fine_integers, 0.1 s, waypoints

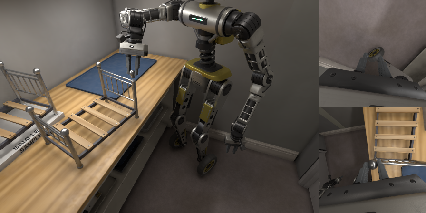R 504 9 1062, 28 19 -94, 57 -82 0, 25. L 49 350 513, 0 0 -100, 71 -71 0, 30. Base. Camera 846 651 1430, -48 -63 -62, -79 61 0
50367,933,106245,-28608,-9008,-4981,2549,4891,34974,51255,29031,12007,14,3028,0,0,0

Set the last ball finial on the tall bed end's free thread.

50294,861,105671,-28542,-8979,-5071,0,4937,34987,51252,29099,11846,-14,3028,-1,0,-7
